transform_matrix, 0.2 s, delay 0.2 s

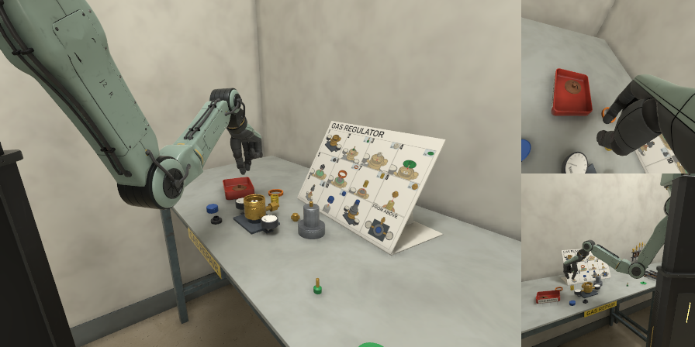R 289 582 943, 0 1 -100, 39 92 1, 6, tips 20 39 148, 21 74 150, 8 53 89, -13 49 79. Base. Camera 365 -385 1235, -3 95 -31, 100 1 -6
matrix: -0.921 0.389 0.004 0.289 0.389 0.921 0.013 0.582 0.001 0.014 -1.000 0.943; gripper: 0.006; thumb: 0.020 0.039 0.148; index: 0.021 0.074 0.150; middle: 0.008 0.053 0.089; ring: -0.013 0.049 0.079
base: 0.000 0.000 0.000

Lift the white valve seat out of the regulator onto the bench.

matrix: -0.896 0.444 0.000 0.313 0.444 0.896 0.000 0.488 0.000 0.000 -1.000 0.940; thumb: 0.019 0.039 0.148
